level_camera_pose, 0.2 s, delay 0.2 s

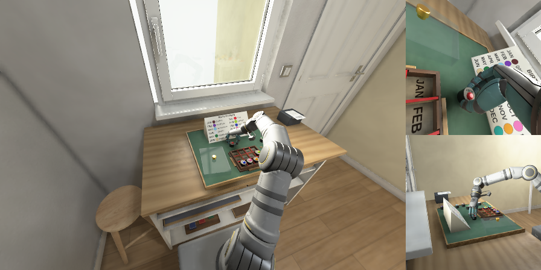R 169 527 582, -3 100 1, -89 -3 46, 24, tips 13 19 105, 18 57 106, 3 55 106. Base. Camera 569, 0 63 78, 100 0 0
R542632395497600501411497546024t500500500i500500500m500500500 B500500500

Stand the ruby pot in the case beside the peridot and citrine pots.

R543630395497600501411497546007t501513497i499490498m500498499
